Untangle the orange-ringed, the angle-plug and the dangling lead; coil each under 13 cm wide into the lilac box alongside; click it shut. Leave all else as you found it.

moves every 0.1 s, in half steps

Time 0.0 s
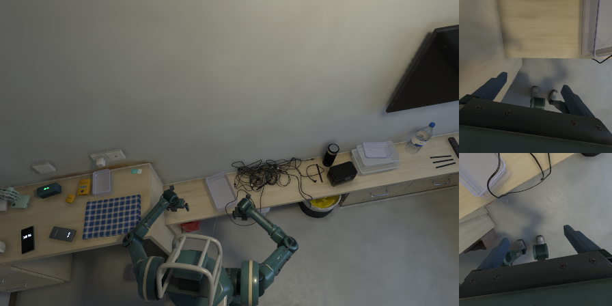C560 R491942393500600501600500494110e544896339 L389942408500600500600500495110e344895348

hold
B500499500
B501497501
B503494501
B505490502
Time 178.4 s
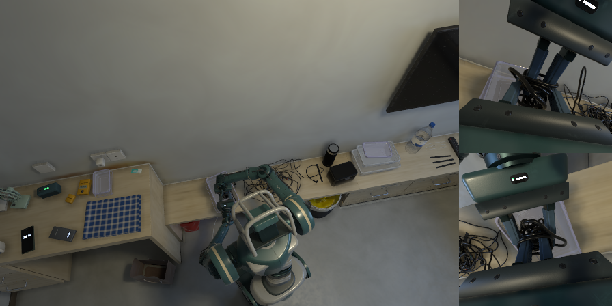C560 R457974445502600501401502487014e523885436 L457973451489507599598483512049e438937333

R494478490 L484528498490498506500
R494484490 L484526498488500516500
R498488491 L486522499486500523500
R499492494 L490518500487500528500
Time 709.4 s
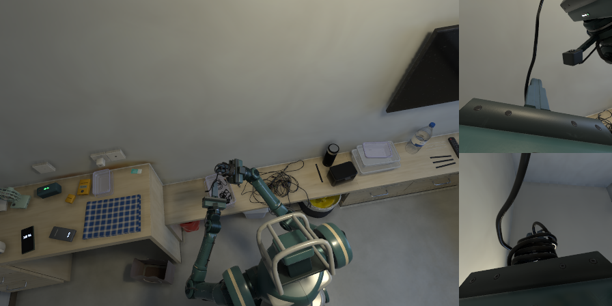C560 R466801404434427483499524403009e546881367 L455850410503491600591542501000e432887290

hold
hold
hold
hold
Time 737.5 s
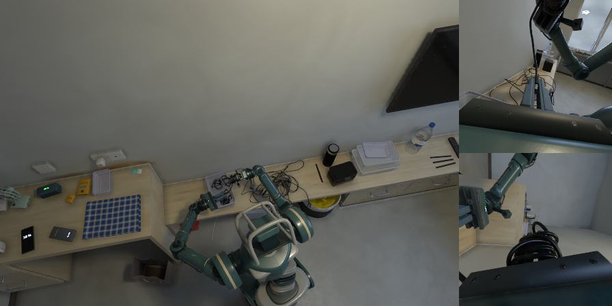C560 R463908437407491464521407470009e553955408 L461950435589500545545500411006e401919343

R524506504 L484490488
R524506504 L485490486
R523506506 L484488488
R522506503 L486488490
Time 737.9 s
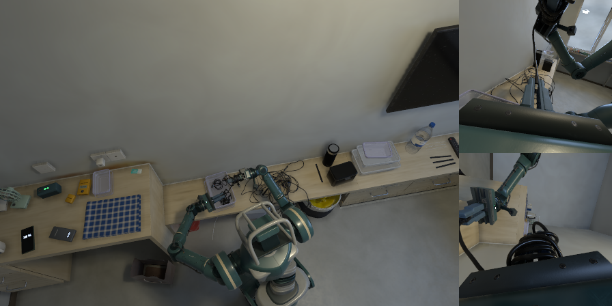C560 R468909438407491464521407469009e557956408 L457948433589501545545500411006e398917340

R514504501 L491492494
hold
hold
hold
hold
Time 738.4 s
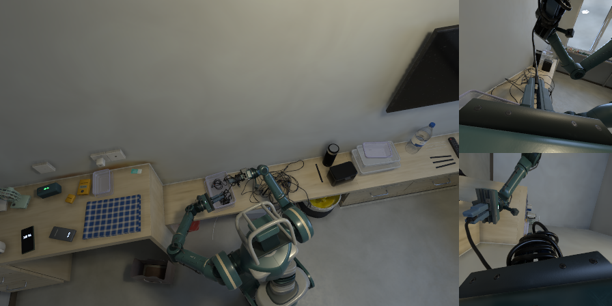C560 R469909438407491464521407469009e558956407 L457947432589501545545500411006e398917339

R485502521489500495500 L517490471500498500500
R471506542479498493500 L534478442500496500500e473484448
R466512545474498490500 L547468435500496500500
R468520540474498490500 L554462447500496500500
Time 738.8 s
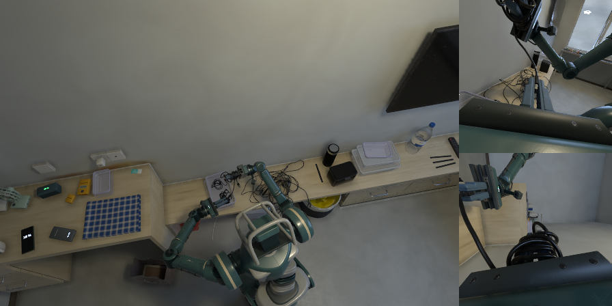C560 R463911445407491464516403483009e554953411 L464943422588501548548500412006e394914331

R470528532474498490500 L553454459500496500500
R474532524476498490500 L547444468500496500500
R478540513476498490500 L530434476500496500500
R481544504474498490500 L517428481
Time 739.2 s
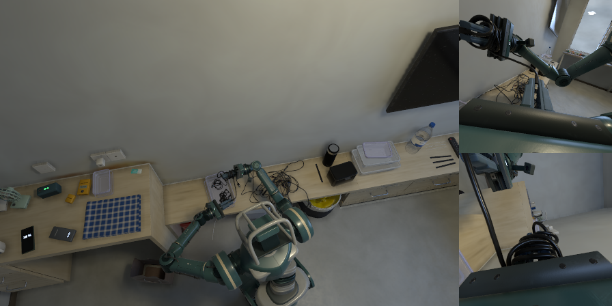C560 R458918449407491464509400502009e550952412 L472931416586501552552499414006e391910325

R483548494474498490500 L504424491502498500500
R489546485476498490500 L496426501502498500500
R494546476476498490500 L489428512502498499500
R494538472478498490500 L488436518
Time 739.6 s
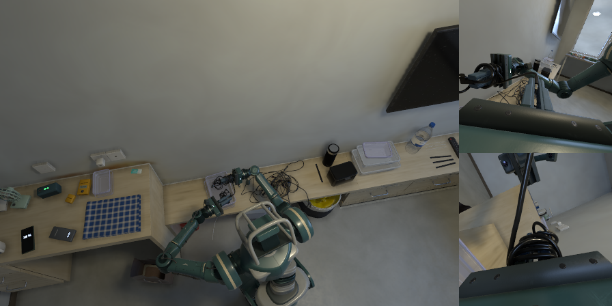C560 R456927445407491465502402521009e551955408 L471916418583502555555500417006e389902323

R498524481485498492500 L491458512502502499500
R500512492 L497478503
hold
R501506502 L503492497
R502506500 L502490500
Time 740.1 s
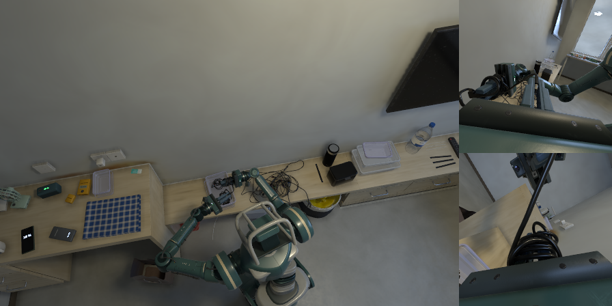C560 R455929443407492465499403526009e551956406 L469913419583503556556500417006e388899324

R508516485 L497480522503504497500
R513524470 L491470545503506497500
R518522461501498502500 L486474556
R519512457 L483484560
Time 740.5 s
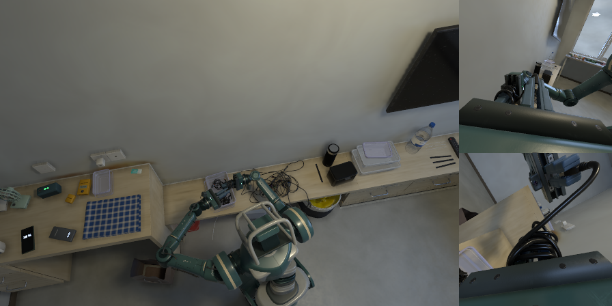C560 R457932438407492465499403526009e554959402 L468910427584503554554499416006e390896330

R518502459 L484496558503504497500
R518494461 L484506556
R516486467 L484518548502502499500
R512480474 L487526538
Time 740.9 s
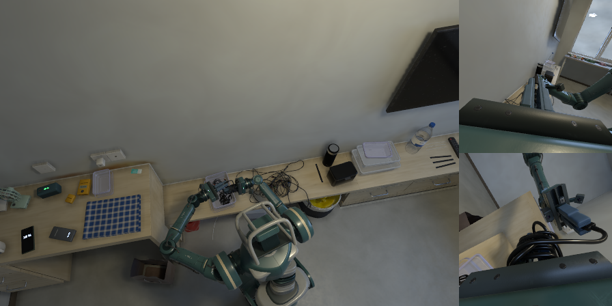C560 R461930431407492464499403526009e558961397 L465911437586502551551500414006e393898339

R508486483 L492520523
hold
hold
R500500498
R500498498 L497502503
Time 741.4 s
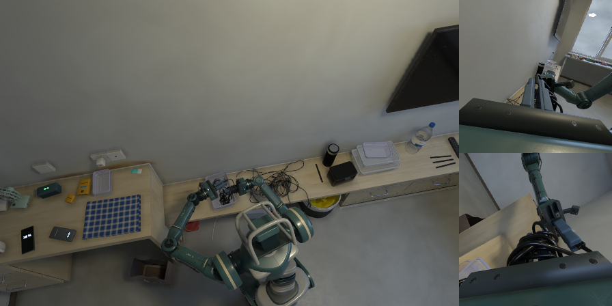C560 R461928429407491464499403526009e559962396 L464914440586501551551500414006e394899342

R504488493 L494512509500502500500
R507478489 L489526512500504500500
R506474491 L489534510500504498500
R503472495 L490536506500504498500
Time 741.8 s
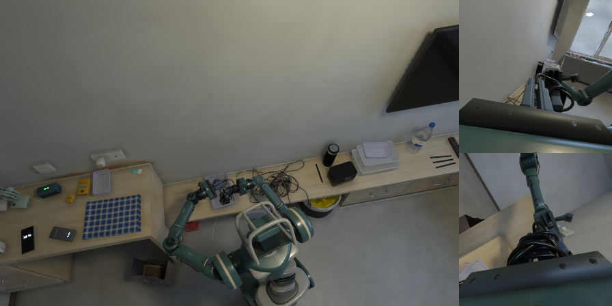C560 R462925427407491464499403525009e560961397 L462918442587501548548500413006e396902344

R502472500 L494532499500506500500
R501474504 L498530493498506501500
R501484504 L499520496
hold
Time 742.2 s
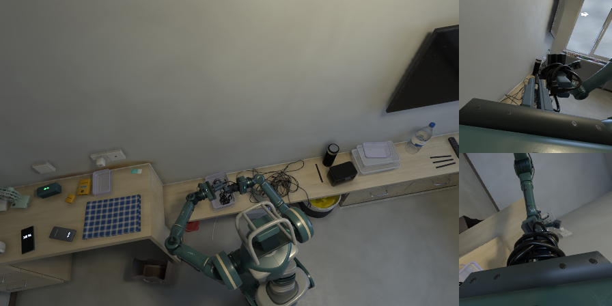C560 R462920428407492464499403525009e559960399 L462923441590501545545500410006e397904345

hold
hold
R500500500500500500500
hold
L496502501500498500500
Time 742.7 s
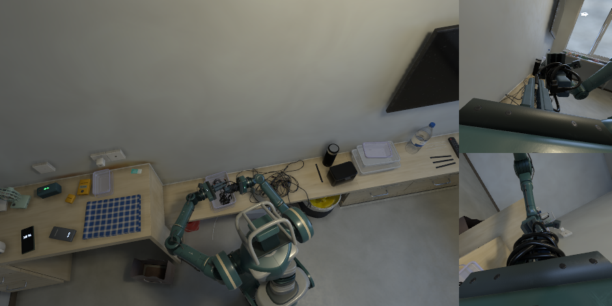C560 R462921428407492464499403526009e559960399 L462924441589501545545500411006e397904345

hold
R500498498500500500510
R500498498500500500509
hold
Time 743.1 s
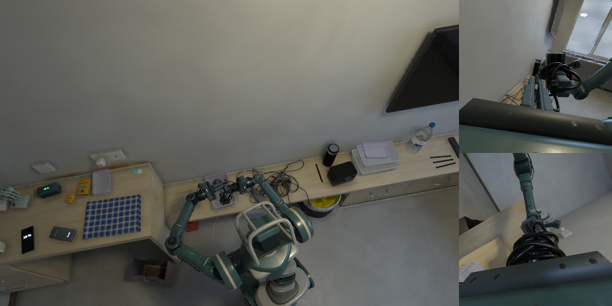C560 R462921428407492463498404526010e559960399 L462924441590500545545500410006e397905345

hold
R502498500
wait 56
R500496500513504507500 L504506501
R500492502524504510500 L510508500
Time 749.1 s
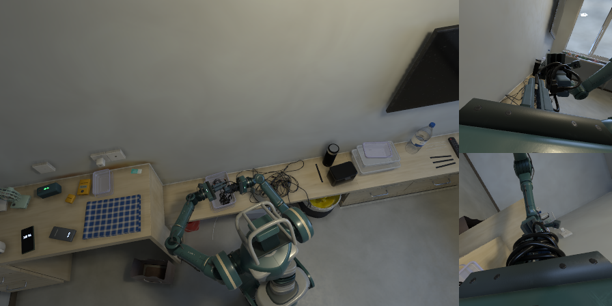C560 R462920428407491464500403524010e559960399 L462924441589500545545500411006e397905345

R499490504528504511500 L515510499
R501490506528504511500 L514510501
R499492506530504513500 L516512500
R498490508528504513500 L517514498
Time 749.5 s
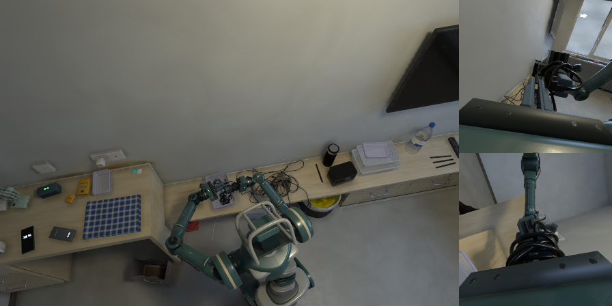C560 R462920429407492463507400504010e558960400 L465924441589499545545500411006e398906346

R496488507519504509500 L514516495
hold
hold
hold
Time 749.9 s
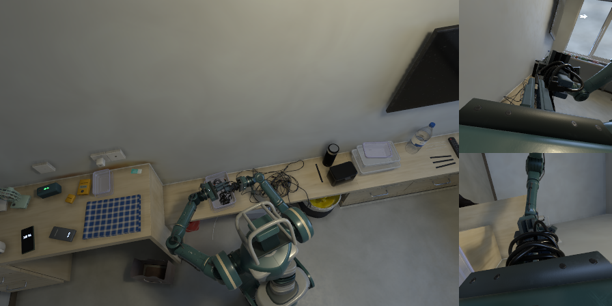C560 R463920429408493462509400498010e558960400 L465924441589499545545500411006e398906346

R497488505
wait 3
R497490503 L503512497
R498490500 L498510500
R499492498 L492508500
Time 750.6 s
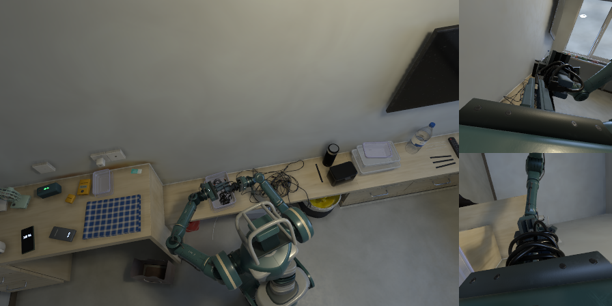C560 R463920429407492463509400498010e558960400 L465924441590499544544500410006e398906346

R501496496 L489508503499498504516
R501500494 L486504505
R501500496
hold
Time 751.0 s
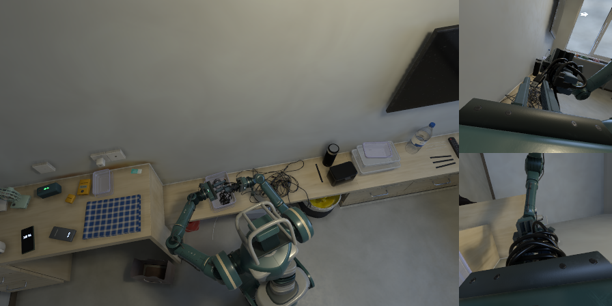C560 R463919428407491464511401497010e558960399 L463925442589500545545500411023e398906346

L500500500498498500497
hold
L500500500500500500500
hold
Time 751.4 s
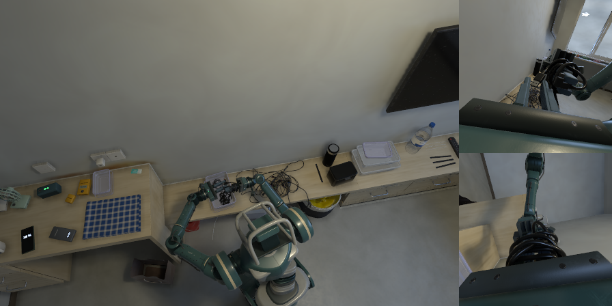C560 R463919428407491464510401496010e558960399 L463925442589501545545500411021e398906346

L498500500
L483500496
L465502490
L456504485
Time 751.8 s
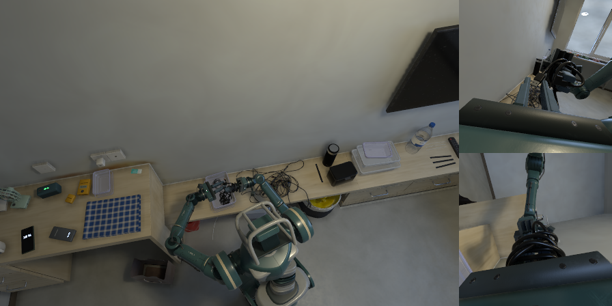C560 R462920428407492464510401496010e558960399 L460925441589501545545500411021e397905345

L454504487
L456502485500500500503
L456502485
L456502485
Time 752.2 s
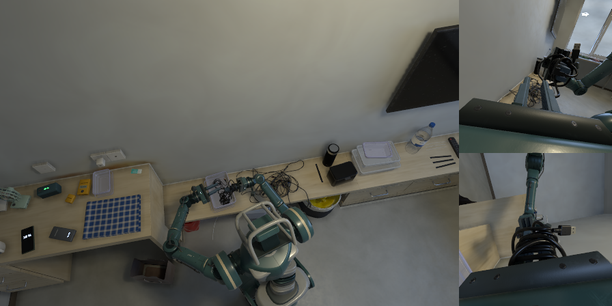C560 R463920428407492464510401496010e558961399 L452926438589501545545500411023e395905341

L460504486
L473502491
hold
hold
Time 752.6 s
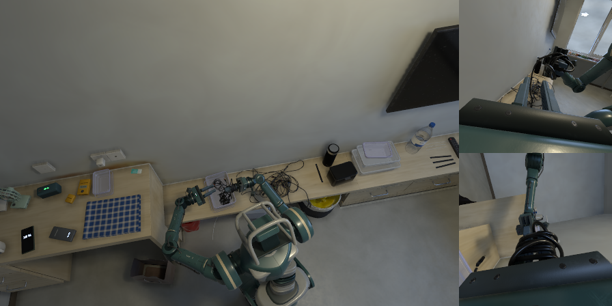C560 R463920428407491464511401496010e558961399 L445926436589501545545500411023e394905339

hold
hold
L500500500
hold
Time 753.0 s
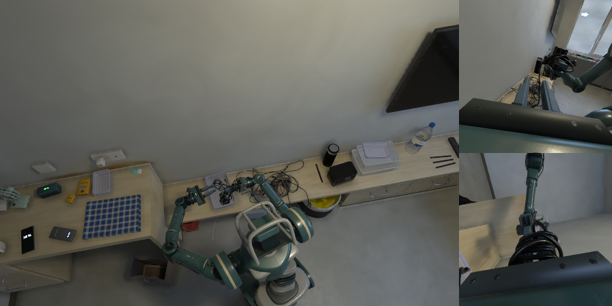C560 R463920428407491464511401496010e558961399 L445926436589501545545500411023e394905339

hold
hold
hold
hold
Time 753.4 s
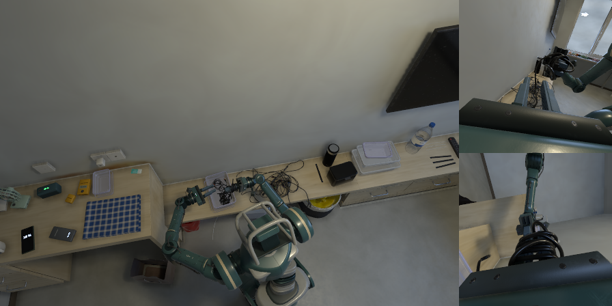C560 R463920428407491464510401496010e558961399 L445926436589501545545500411023e394905339

hold
hold
hold
hold
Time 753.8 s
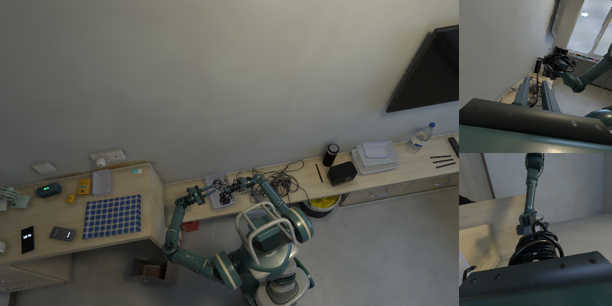C560 R463920428407491464511401496010e558961399 L445926436589501545545500411023e394905339

hold
hold
hold
hold
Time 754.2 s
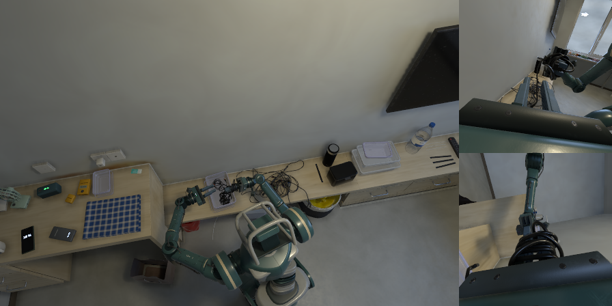C560 R463920428407491464511401496010e558961399 L445926436589501545545500411023e394905339

hold
L505494497528506511517
L510488494556512522500
L514486493568514527500
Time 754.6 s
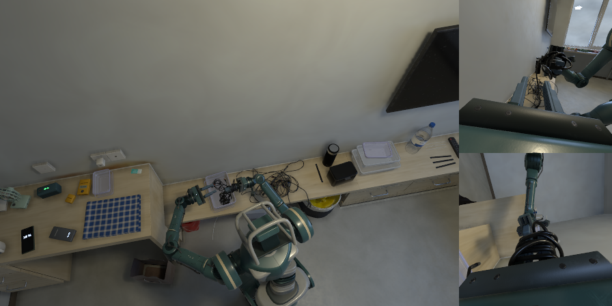C560 R463920428407491464511401496010e558961399 L446925435591499542541520411035e395906340

L514486493570514527500
L512486493572514528500e508504516
L512486493572514528500
L512486493570514527500
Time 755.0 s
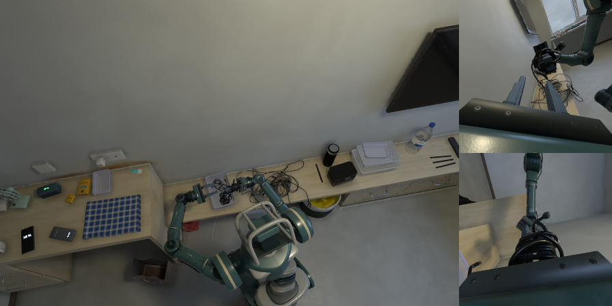C560 R463920428407491464510401496010e558961399 L449922434595499533526563427040e397908343

L512488493570514527500
L512488495570514527500
L512488495570514527500
L512488495570514527500
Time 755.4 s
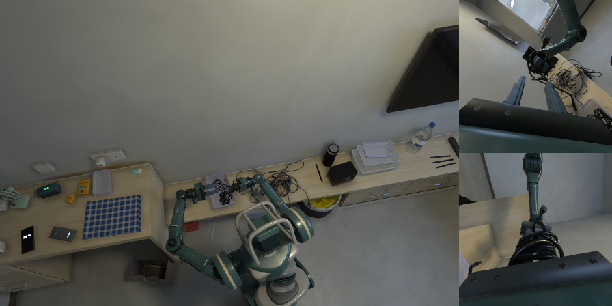C560 R463920428407491464511401496010e558961399 L451919432597505522501596472040e398908346

L512490495564512526500
L507494496541508516500
hold
hold
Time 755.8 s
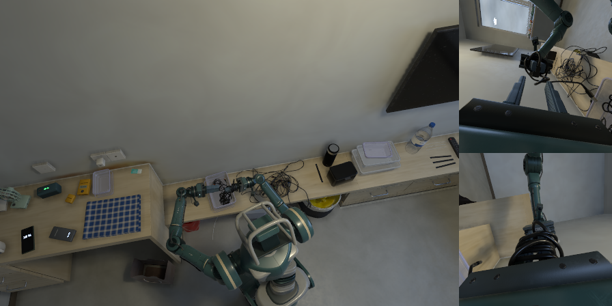C560 R463920428407491464511401496010e558961399 L453918432598511518489599503040e399908346

hold
hold
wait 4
L500500500500500500535
hold
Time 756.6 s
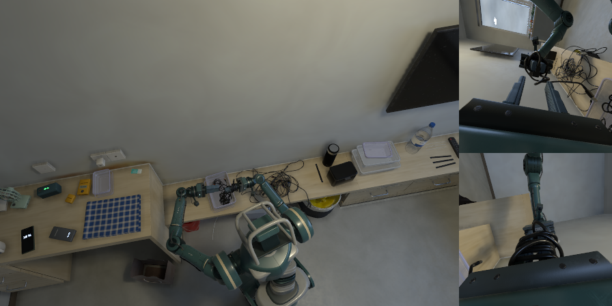C560 R463920428407491464510401496010e558961399 L453918432598510518489599503041e399908346

hold
hold
hold
hold
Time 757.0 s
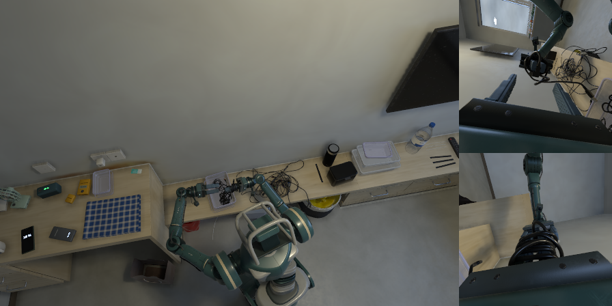C560 R463920428407491464511401496010e558961399 L453918432598510518489599503075e399908346

hold
hold
L508500502
L521502505
L533502508
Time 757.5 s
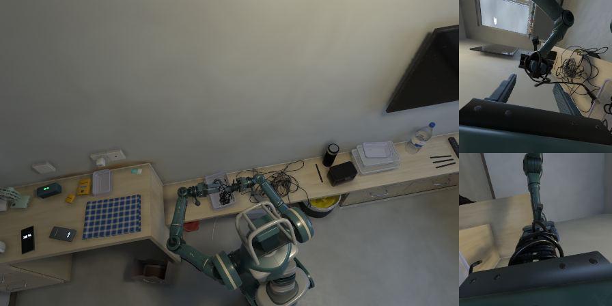C560 R463920428407491464511401496010e558961399 L455918432598510519489599503075e399908347

L539502507
L537502507e506496510
L537504507
L529502507
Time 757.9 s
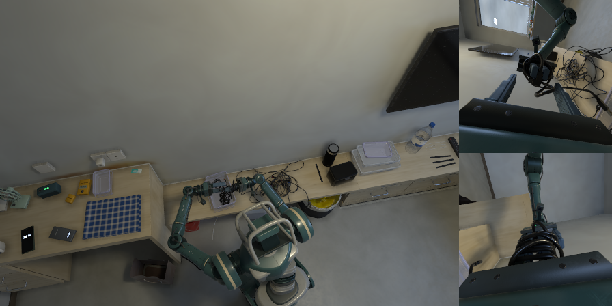C560 R463920428407491464511401496010e559960399 L464919434598510518489599503075e400908349

hold
hold
hold
L500500500
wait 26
L496496499500500500494
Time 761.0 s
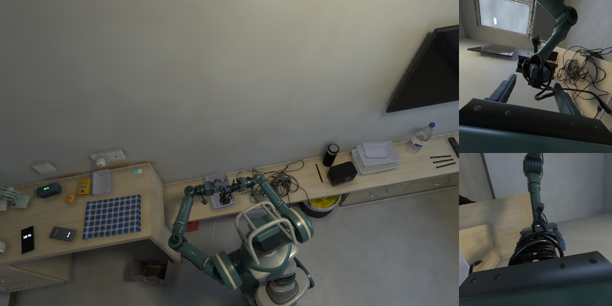C560 R463920428407491464511401496010e559960399 L464919434598510518489599503075e401909350

L492494498
L492494498
L498498500500500500494
hold
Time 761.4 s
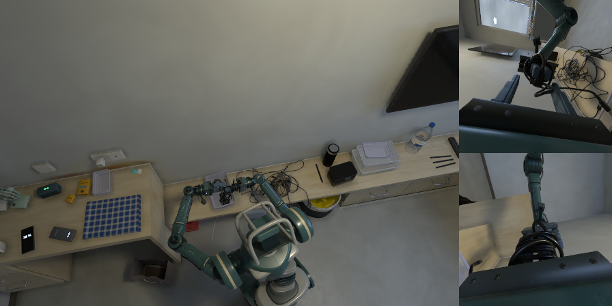C560 R463920428407491464511401496010e559960399 L463918434598510519489599503063e401908349

L502500500500500500494
hold
L500500500500500500494
hold
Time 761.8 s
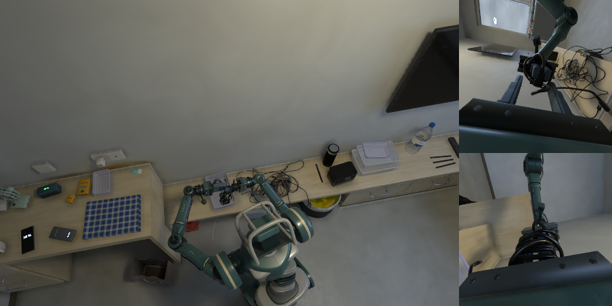C560 R463920428407491464511401496010e559960399 L463918434598511519489599503051e401908349

L500500500500500500494
hold
L500500498500500500494
hold
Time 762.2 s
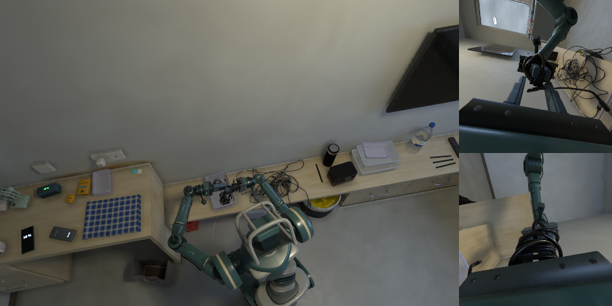C560 R463920428407491464511401496010e559960399 L463918434598511519489599503039e400908349

L500500500500500500494
hold
L500498500500500500494
hold
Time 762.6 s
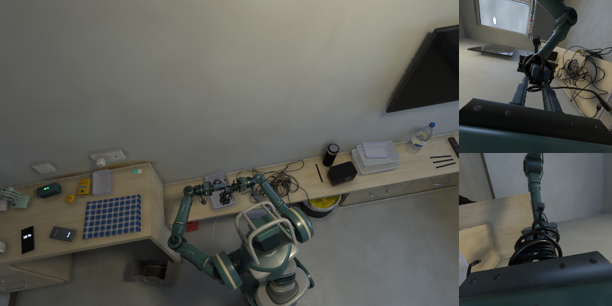C560 R463919428407491464511401496010e559960399 L463918434598511519488599503028e400908349

L502498500500500500494
hold
L502500500500500500494
hold
L500500500500500498494
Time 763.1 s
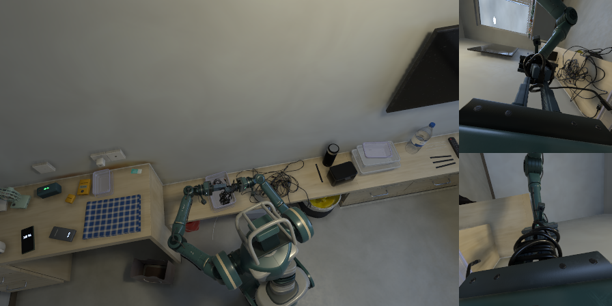C560 R463920428407491464511401496010e559960398 L463918434598511519488599503022e400908349

hold
L500500500500500500500
hold
hold
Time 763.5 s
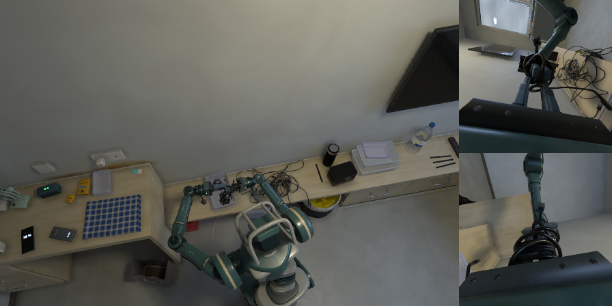C560 R463920428407491464511401496010e559960398 L463918434598510519489599503022e400908349

hold
hold
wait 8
L498500500
L495500497
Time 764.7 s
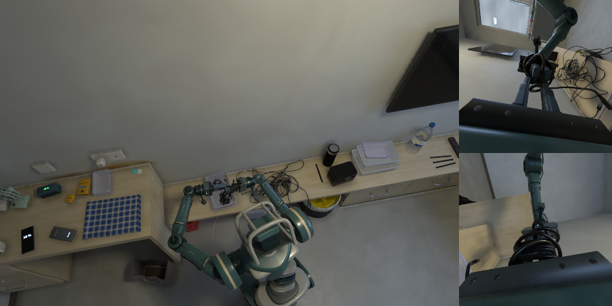C560 R463920428407491464511401496010e559960399 L463918434598511519489599503022e400908349

L491500496
L487498495
L485498494
L481498493
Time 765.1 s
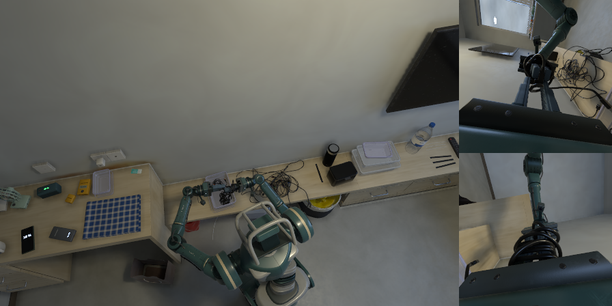C560 R462919427407491464511401496010e558960398 L462918433598510519489599503022e400908348

L481498493
L479498495
L479498495
L479498495
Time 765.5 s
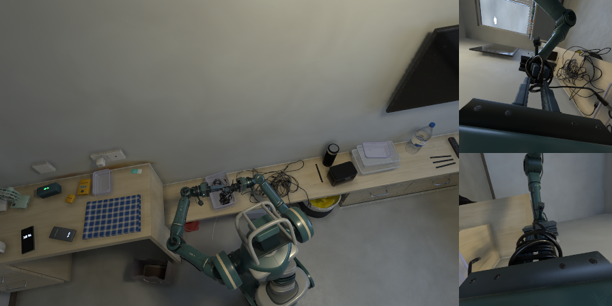C560 R462920428407492464510401496010e558960399 L459918432598510519489599503022e399908347

L489500495
hold
hold
L500502500500500500494
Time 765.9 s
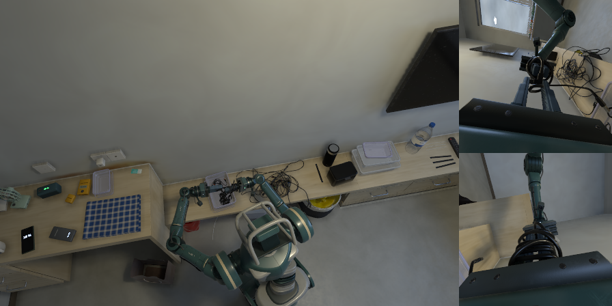C560 R462920428407492464510401496010e558960399 L458917432598510519489599503025e399908347

hold
R502500500500500502495
R502500500500500502495 L499500498
R500500500500500500495
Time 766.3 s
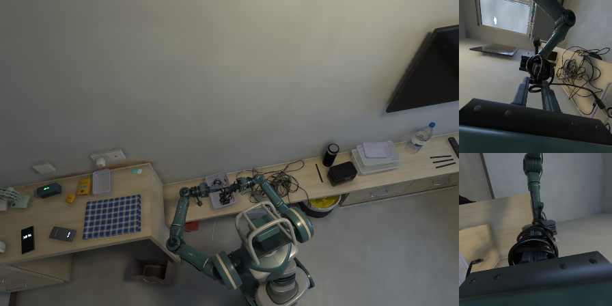C560 R463920428407491464511401496000e559960398 L458918432598510519489599503025e399908346

hold
hold
hold
hold
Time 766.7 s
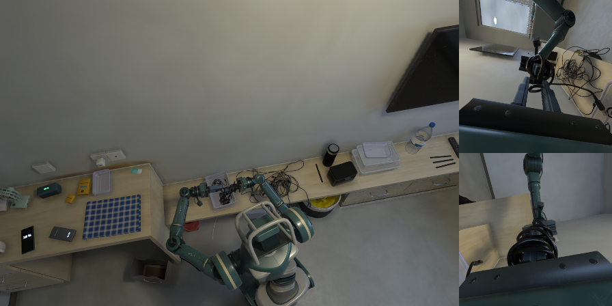C560 R463920428407491464511401496000e558960398 L458918432598510519489599503025e399908346

hold
hold
hold
hold
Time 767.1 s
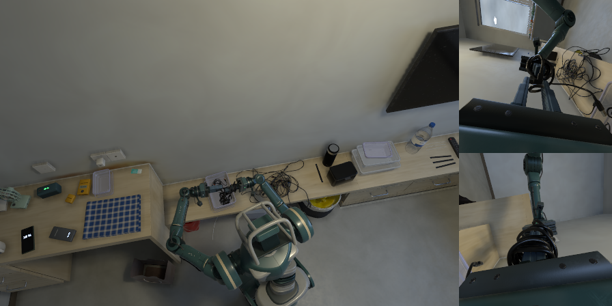C560 R463920428407491464511401496000e558960398 L458918432598510519489599503025e399908346

hold
hold
hold
L507496506500500500490
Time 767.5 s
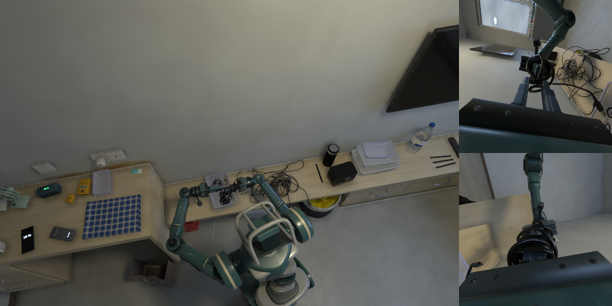C560 R463920428407491464511401496000e558960398 L458918432598510519489599503025e399908346

L512494511500500500535
L510496509
hold
hold
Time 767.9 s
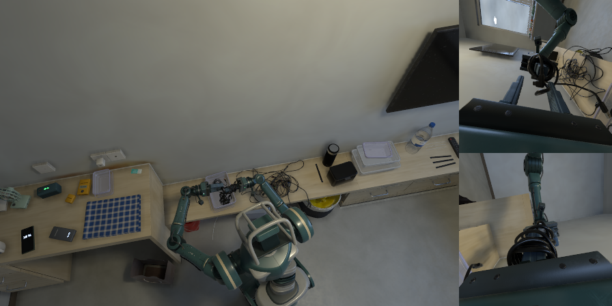C560 R463920428407491464511401496000e558960398 L460917433598510519489599503051e399908348

L500500500
hold
hold
hold
